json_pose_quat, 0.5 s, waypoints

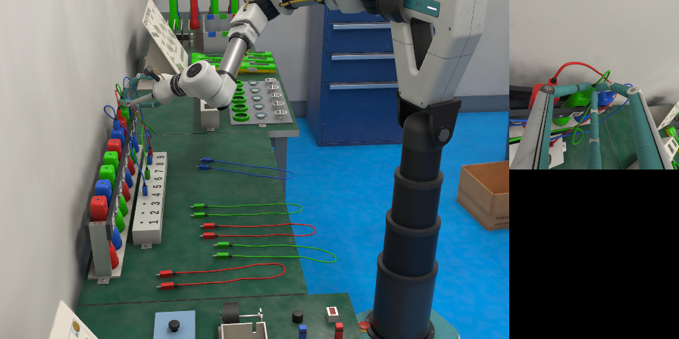R 581 -600 202, 51 -78 -37, -80 -59 12, 5, tips 0 -15 199, 6 3 197, -5 3 198. Base. Camera 1041 1111 863, -41 -79 -45, -89 46 0
{"arm": {"position": [0.581, -0.600, 0.202], "rotation": [0.299, 0.752, -0.342, 0.477], "gripper": 0.005, "thumb": [0.000, -0.015, 0.199], "index": [0.006, 0.003, 0.197], "middle": [-0.005, 0.003, 0.198]}, "base": [0.000, 0.000, 0.000]}

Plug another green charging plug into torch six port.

{"arm": {"position": [0.579, -0.599, 0.196], "rotation": [0.297, 0.759, -0.341, 0.469], "gripper": 0.027, "thumb": [0.000, 0.016, 0.185], "index": [-0.008, -0.018, 0.187], "middle": [0.008, -0.016, 0.188]}}
